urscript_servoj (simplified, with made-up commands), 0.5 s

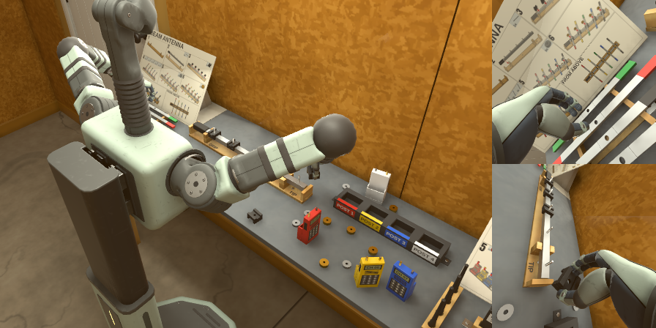R joints 134 42 20 110 8 -10 -74, 502 -208 129, 0 -1 -100, 66 75 0, 32, tips 13 17 104, 20 61 105, 5 61 105, -8 36 47. L joints 144 67 -16 76 0 -21 -68, 454 599 77, -1 0 -100, -100 0 1, 20, tips 13 -23 105, 20 -56 105, 5 -56 105, -8 -33 56. Torso joints 781. Base. Camera -376 -761 1031, 55 53 -65, 68 -73 -2
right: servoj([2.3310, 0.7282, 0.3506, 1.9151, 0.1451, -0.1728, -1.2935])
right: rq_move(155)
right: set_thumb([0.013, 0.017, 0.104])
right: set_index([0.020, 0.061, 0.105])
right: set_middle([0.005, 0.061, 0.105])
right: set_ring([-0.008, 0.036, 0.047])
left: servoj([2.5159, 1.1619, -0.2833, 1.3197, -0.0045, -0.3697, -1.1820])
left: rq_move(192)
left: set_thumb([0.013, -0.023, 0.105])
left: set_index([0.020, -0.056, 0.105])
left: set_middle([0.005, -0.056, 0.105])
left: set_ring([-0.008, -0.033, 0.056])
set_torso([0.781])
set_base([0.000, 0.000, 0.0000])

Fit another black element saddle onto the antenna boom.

right: servoj([2.2412, 0.2532, 0.6791, 2.0319, 0.6148, 0.3251, -0.1339])
right: rq_move(203)
right: set_thumb([0.014, 0.030, 0.101])
right: set_index([0.020, 0.056, 0.104])
right: set_middle([0.005, 0.056, 0.104])
left: servoj([2.5201, 1.1626, -0.2869, 1.3211, -0.0048, -0.3698, -1.1829])
left: rq_move(191)
set_base([0.000, 0.000, -0.0001])
